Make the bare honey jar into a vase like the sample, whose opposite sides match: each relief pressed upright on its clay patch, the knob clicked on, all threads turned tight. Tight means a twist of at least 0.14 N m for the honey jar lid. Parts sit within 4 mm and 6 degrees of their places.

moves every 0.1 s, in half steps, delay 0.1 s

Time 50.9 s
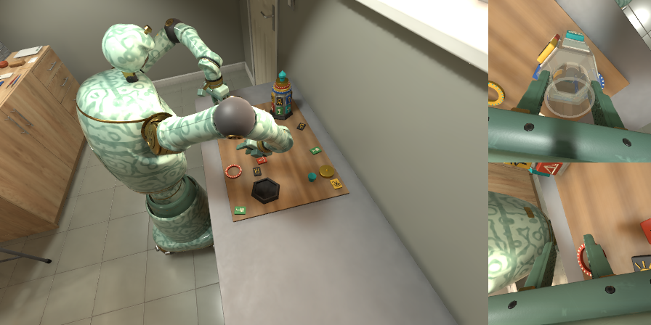C551 R480675396435565540570571498038e484583341 L458659446500600500437500578052e417594506

R490510362430556505500e438462459 L498502498500526500500
R488512364430560503500e438464465 L500506500500510500500
R486518368428566499500e440472467 L498512500
R487524376428572495500e446476475 L498514500
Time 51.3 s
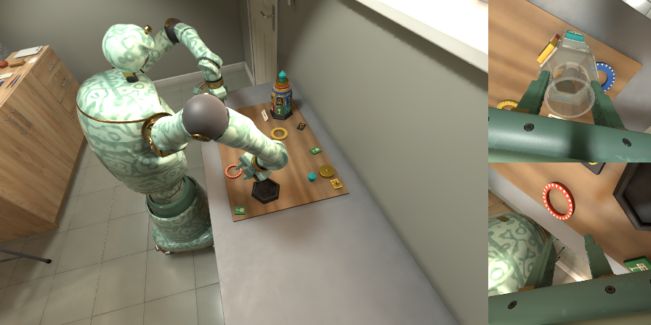C551 R479676371445578530557561445038e470574332 L458660446500600501457500590052e417594505

R489530394432578491500e460478488
R491534416436578489500e480482506
R493532448448566489500e498486516
R496526474464550488500e506492516
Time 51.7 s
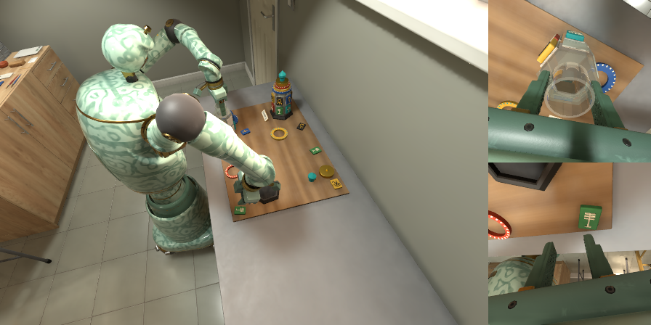C551 R477682347461591514516522404038e462570329 L458661446500600500458500591052e417595506

R498516490482528492500e506498508
Re502500504
R500500498498500500500
hold
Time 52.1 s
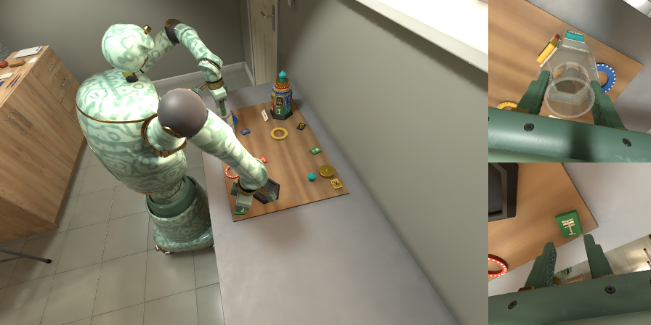C551 R476687342470595505486500401038e463569331 L458661446501600500458500591052e417595506

hold
R498526498500492502507
R494550496500484502500
R494550496500488502500
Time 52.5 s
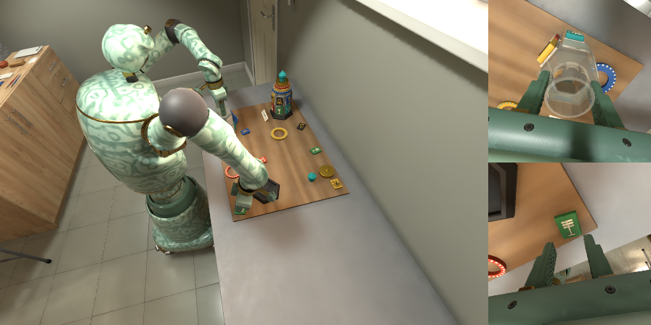C551 R476687342469595504487500401038e464570331 L458661446501600500458500591052e417595506

R494532500
R496516500
hold
hold
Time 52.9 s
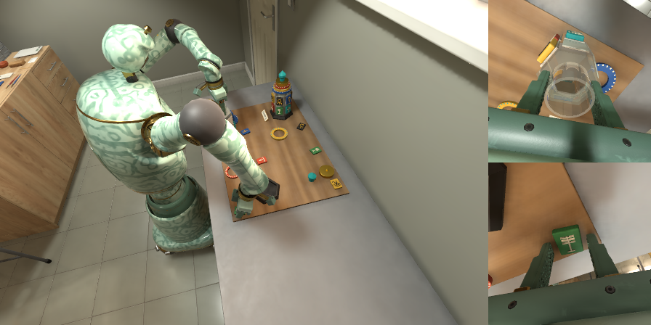C551 R475697342468595502494500400045e471576331 L458661446500600500458500591052e417595506

R500498500
hold
hold
R500500500500500500460
R500500500500500500460
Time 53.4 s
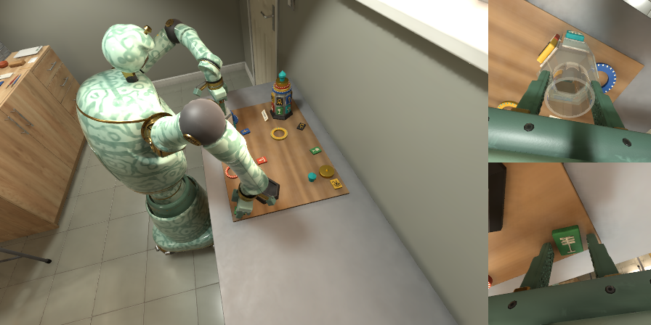C551 R475697342468595502494500400042e471576331 L458661446501600500458500591052e417595506

R500500500500500500469
hold
R500486500
R500462500
R490446500508486504500
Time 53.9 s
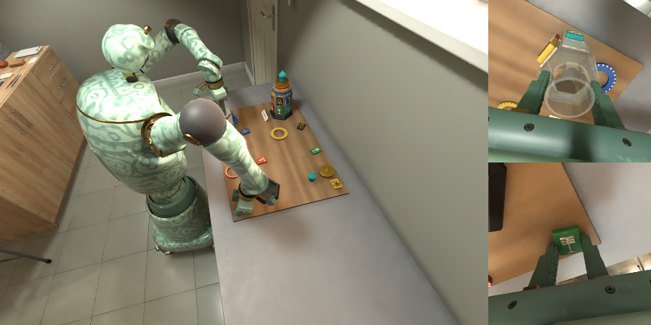C551 R475696342468595502494500400031e470575331 L458661446501600500458500591052e417595506

R470444496526462510500
R458450504542442514500
R458456526552432515500
R467464556558426513500
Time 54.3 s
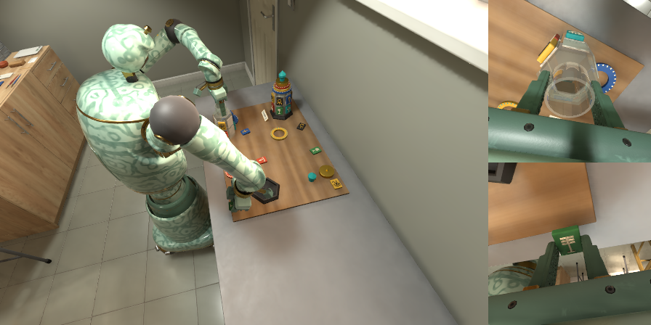C551 R470684341462592509517516403031e458570326 L458661446501600500458500591052e417595506

R475474582564428511500
R485484602566432507500
R493494616566438503500
R501500624566442501500
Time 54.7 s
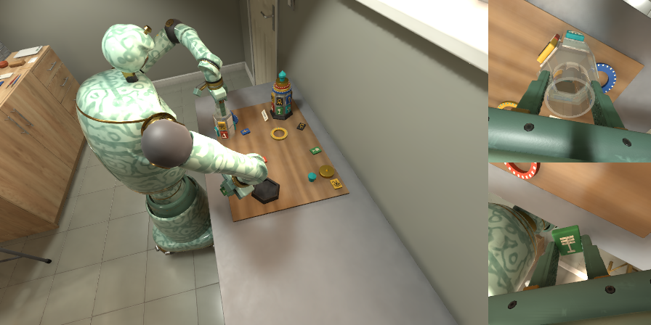C551 R464679357447582523557554439031e456578317 L458661446501600500458500591052e417595506

R505506624564448499500
R509510624562454497500
R513512626560460493500
R515516626562462493500
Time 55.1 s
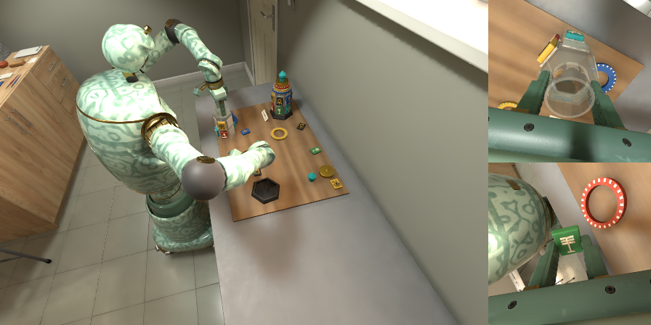C551 R465679379437570533571570487031e469602311 L458661446501600500458500591052e417595506

R515516624562464491500
R519518624566468491500e529698566
R521520624568468489500e525656586
R521522622572468485500
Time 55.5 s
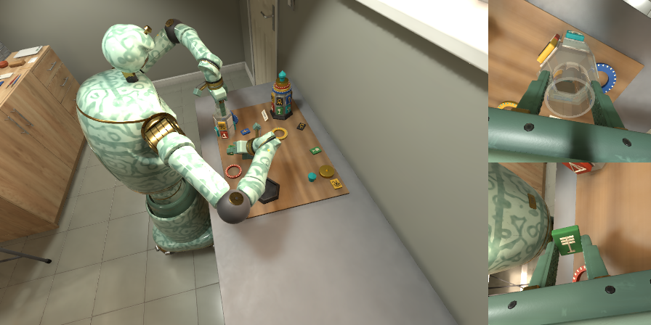C551 R468682408428554544570557543031e478644318 L458661446501600500458500591052e417595506

R521522622578470483500
R521520604574476483500
R517514576560482485500
R511510546540490490500
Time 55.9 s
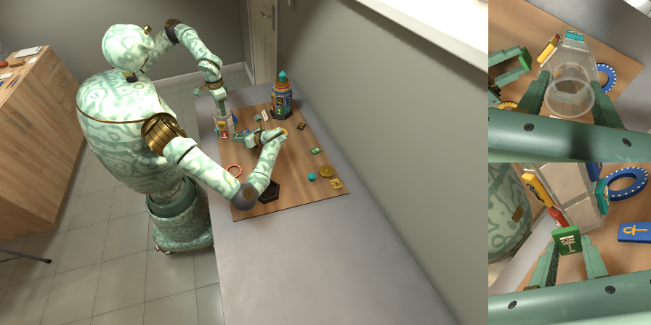C551 R472686429423539550561522576031e482666339 L458661446501600500458500591052e417595506

R504506520
hold
hold
R486502506504502506500
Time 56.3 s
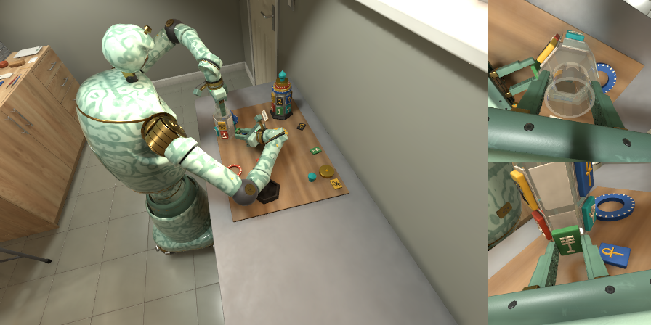C551 R474687437422531554557500583031e482669344 L458661446501600500458500591052e417595506

R472502512506502510500
R470502514504502508500
R476498514502500504500
R480498514
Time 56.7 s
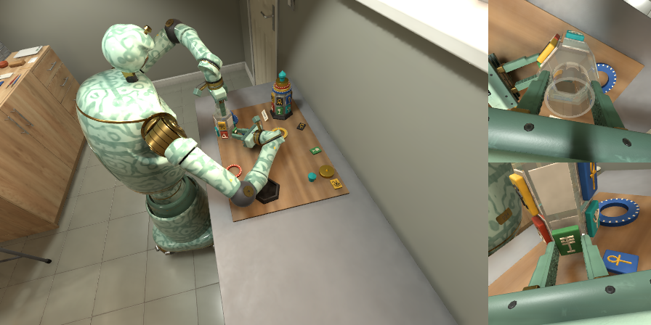C551 R470688439421526555557500582031e480672345 L458661446501600500458500591052e417595506

R484500512
R486500510
hold
hold
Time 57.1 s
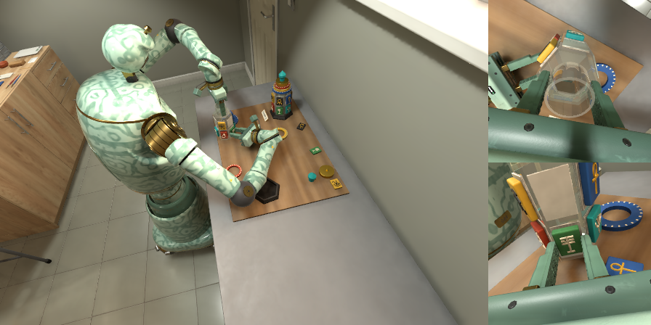C551 R468688441421526555557500582031e480673345 L458661446500600500458500591052e417595506

hold
R490500506502500502510
R490500506502500502507
hold
